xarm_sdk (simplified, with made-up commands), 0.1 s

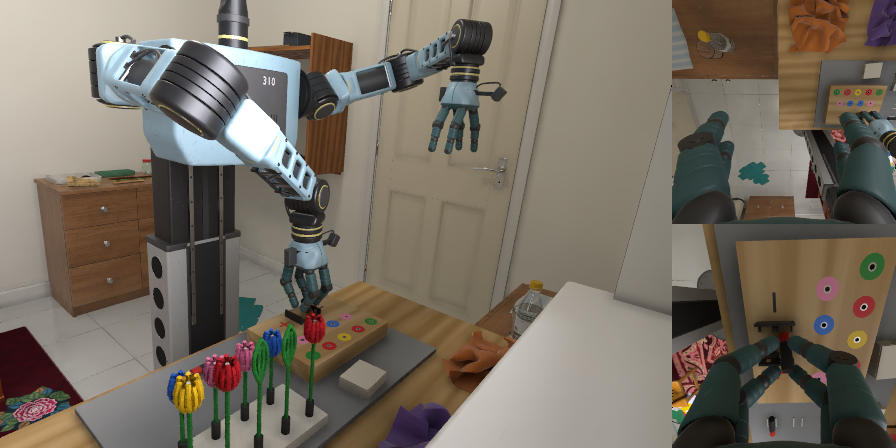R 300 3 87, 1 4 -100, 100 -1 1, 8, tips 18 -12 131, 19 12 131, -19 12 131, -19 -12 131. L 428 315 405, 0 0 -100, 0 -100 0, 112, tips 19 66 131, 19 -66 131, -19 -66 131, -19 66 131. Base. Camera 825 -554 465, -61 74 -27, 76 65 7
right.set_servo_cartesian([299.8, 2.5, 87.0, 179.7, -2.4, 89.7])
right.set_gripper_position(58)
right.move_thumb(18.2, -12.2, 131.4)
right.move_index(18.6, 11.6, 131.0)
right.move_middle(-18.6, 12.2, 130.8)
right.move_ring(-18.6, -11.6, 131.2)
left.set_servo_cartesian([427.9, 315.3, 405.5, 180.0, 0.1, 0.0])
left.set_gripper_position(850)
left.move_thumb(18.6, 66.1, 131.0)
left.move_index(18.6, -66.1, 131.0)
left.move_middle(-18.6, -66.1, 131.0)
left.move_ring(-18.6, 66.1, 131.0)
base.move(0.0, 0.0, 0.0)

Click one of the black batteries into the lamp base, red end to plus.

right.set_servo_cartesian([300.0, -4.2, 80.6, 179.7, -2.4, 89.6])
right.set_gripper_position(80)
right.move_thumb(18.3, -14.8, 131.5)
right.move_index(18.6, 14.8, 131.1)
right.move_middle(-18.6, 14.8, 130.8)
right.move_ring(-18.6, -14.8, 131.2)
left.set_servo_cartesian([427.9, 315.2, 405.3, 180.0, 0.1, 0.0])
